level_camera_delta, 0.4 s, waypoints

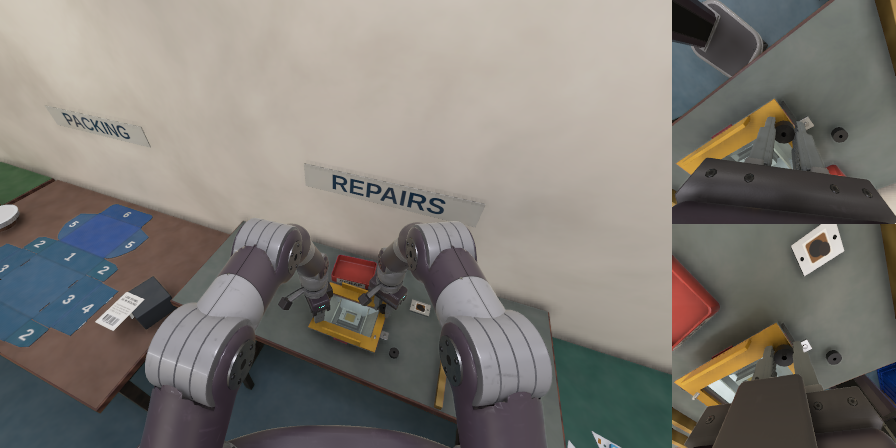R 141 795 470, 0 100 -1, 75 0 -66, 27. L -55 794 454, 0 100 0, -41 1 91, 26. Base. Camera 1842, 0 69 72, 100 0 0

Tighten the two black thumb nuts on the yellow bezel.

R501499501501610500473 L501500502501610500474 B500500500
